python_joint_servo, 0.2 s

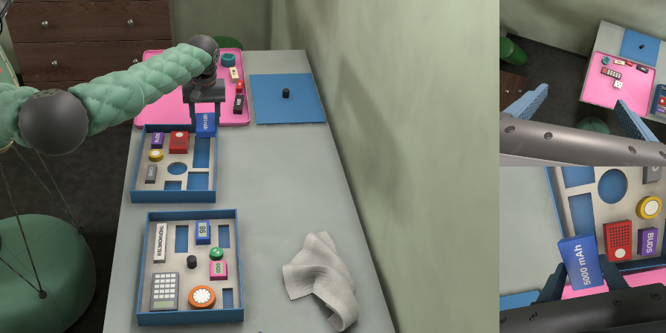R joints 116 48 -116 112 -77 78 152, 723 -220 93, 1 1 -100, -100 6 -1, 53. L joints 137 69 -91 117 105 -103 50, 583 386 478, 43 0 -90, 0 -100 0, 110. Torso joints 547. Base. Camera 659 -1447 966, 12 75 -65, 99 -14 2
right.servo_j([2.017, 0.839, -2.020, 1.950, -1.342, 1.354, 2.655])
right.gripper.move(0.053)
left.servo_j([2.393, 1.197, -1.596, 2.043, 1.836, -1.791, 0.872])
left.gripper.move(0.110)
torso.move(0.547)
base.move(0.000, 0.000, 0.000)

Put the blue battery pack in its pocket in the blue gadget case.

right.servo_j([2.045, 0.947, -2.047, 1.980, -1.360, 1.380, 2.605])
right.gripper.move(0.043)
left.servo_j([2.393, 1.197, -1.596, 2.041, 1.836, -1.792, 0.870])
torso.move(0.546)
